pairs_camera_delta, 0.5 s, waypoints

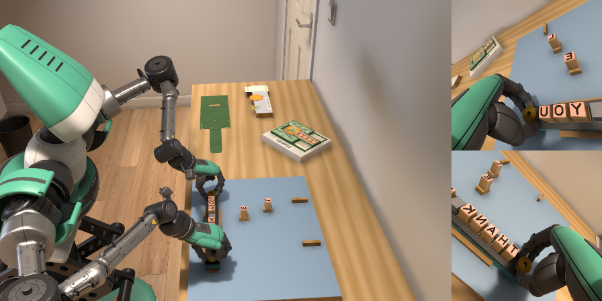R -37 273 1089, 7 81 58, 97 -18 14, 20, tips 15 29 124, 24 63 125, 6 64 125, -10 40 61, -21 39 54. L -45 132 1295, 8 81 58, -88 33 -34, 21, tips 16 -28 124, 24 -64 126, 6 -63 125, -10 -40 60, -21 -40 55. Base. Camera 899, -3 -82 -56

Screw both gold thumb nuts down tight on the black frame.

R: position x=+0 y=+0 z=+1 rotation rx=+1.5 ry=+44.0 rz=+30.2 grip=-14 thumb thumb_x=+2 thumb_y=+13 thumb_z=-4 index index_x=-1 index_y=-7 index_z=-2 middle middle_x=+1 middle_y=-6 middle_z=-2 ring ring_x=+0 ring_y=+1 ring_z=-3 little little_x=+0 little_y=+1 little_z=-2 | L: position x=+0 y=-1 z=+0 rotation rx=+2.4 ry=+43.9 rz=+29.5 grip=-15 thumb thumb_x=+1 thumb_y=-14 thumb_z=-4 index index_x=-1 index_y=+8 index_z=-2 middle middle_x=+0 middle_y=+5 middle_z=-2 ring ring_x=+0 ring_y=-1 ring_z=-4 little little_x=+0 little_y=-1 little_z=-3 | base forward=+0 left=+0 turn_left=+0.0
